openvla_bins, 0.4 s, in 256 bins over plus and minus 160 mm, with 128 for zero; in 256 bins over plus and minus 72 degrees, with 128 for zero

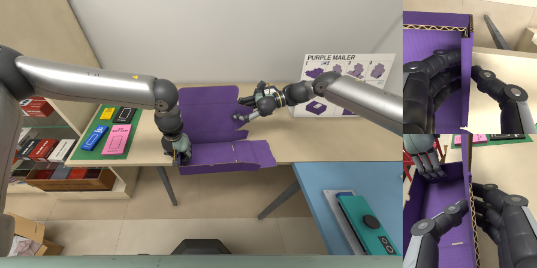R 132 -77 622, -90 29 32, -2 -77 64, 0, tips 0 -9 144, 23 7 146, 0 6 146, -23 5 146. L -89 85 634, 1 56 83, -100 4 -2, 6, tips 0 8 144, 23 -16 146, 0 -16 146, -23 -15 146. Base. Head 0 50. Camera 592, 0 -64 -77

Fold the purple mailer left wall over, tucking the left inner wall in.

127 128 127 128 128 128 0 128 128 128 128 128 128 128 128 128 128 128 128 138 104 100 127 140 118 25 128 132 128 128 125 128 128 124 128 128 125 128 128 128 128 128 128
